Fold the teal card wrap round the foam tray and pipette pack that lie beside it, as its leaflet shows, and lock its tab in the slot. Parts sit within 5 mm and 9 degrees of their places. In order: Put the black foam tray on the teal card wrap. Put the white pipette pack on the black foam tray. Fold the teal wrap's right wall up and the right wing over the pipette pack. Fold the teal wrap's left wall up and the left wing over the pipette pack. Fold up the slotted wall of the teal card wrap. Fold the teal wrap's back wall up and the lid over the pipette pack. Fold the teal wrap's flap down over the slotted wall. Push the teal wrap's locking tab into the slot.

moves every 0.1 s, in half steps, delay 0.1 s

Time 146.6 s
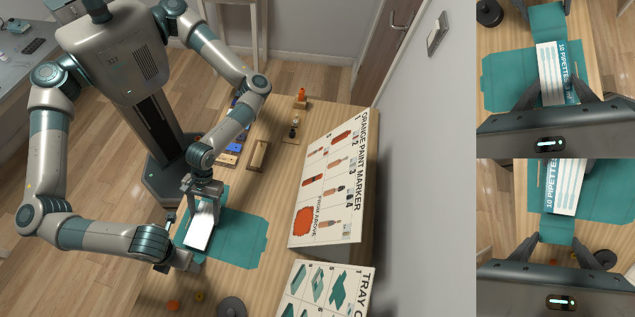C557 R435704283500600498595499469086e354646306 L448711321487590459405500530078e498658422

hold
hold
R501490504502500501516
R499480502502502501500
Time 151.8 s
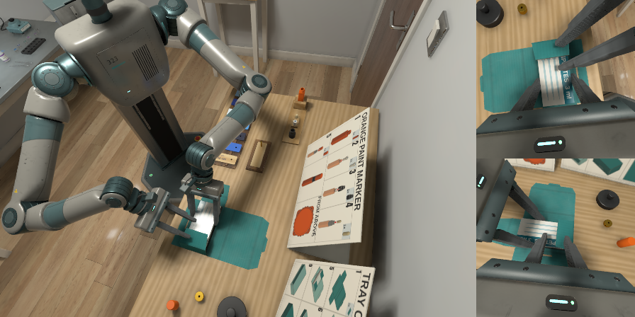C557 R439704311559579482469502405044e317669316 L448711321487590459405500530078e498658422

R499528497
R499520497
hold
hold
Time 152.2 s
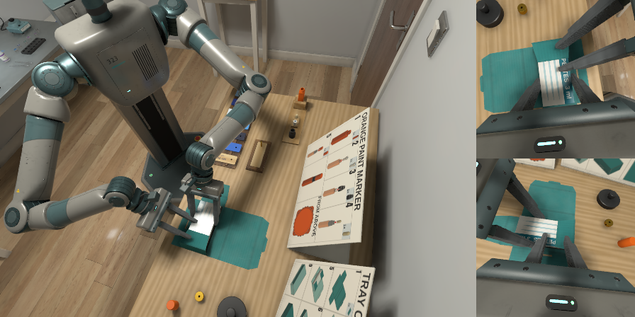C557 R439705311559578480469499405043e317670317 L448711321487590459405500530078e498658422

R499514496
R498508493
R498508489
R496508486
R498512489
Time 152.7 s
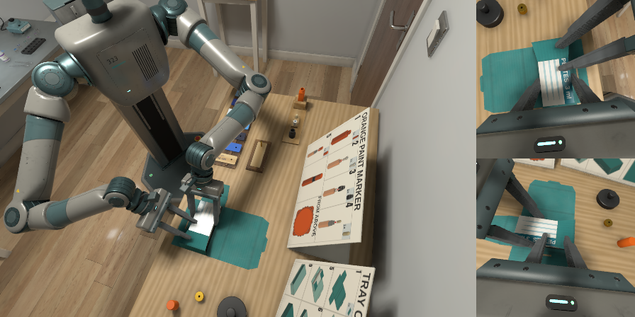C557 R439705310559578480469499405043e317670316 L448711321487590459405500530078e498658422

R498516493
hold
hold
hold
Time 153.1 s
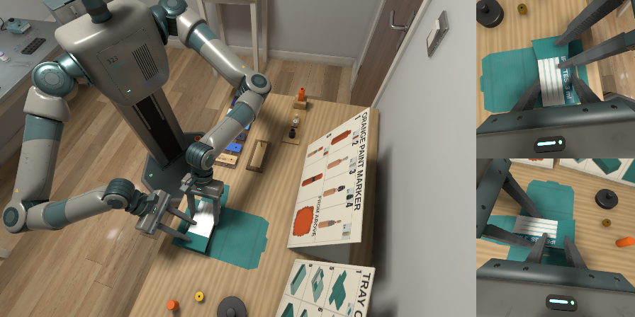C557 R439705309559578480469499405043e316670316 L448711321487590459405500530078e498658422

L499506504503500499522
L499496504
L500470506
L504434512
R500516500 L510428533511500498500
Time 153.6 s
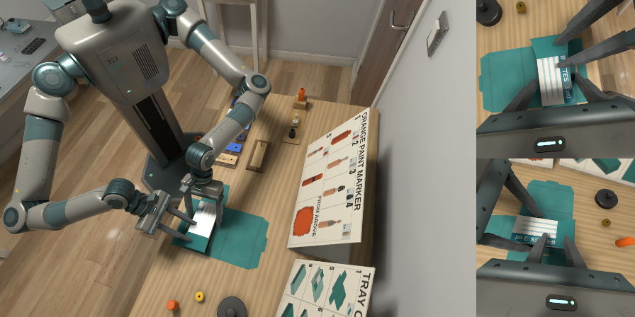C557 R439705309559578480469499405043e316670316 L448710321488591460405501530100e498657422

L519440557523500493505
L527464587535500491500
L535484613538500488503
L541508633540500488500
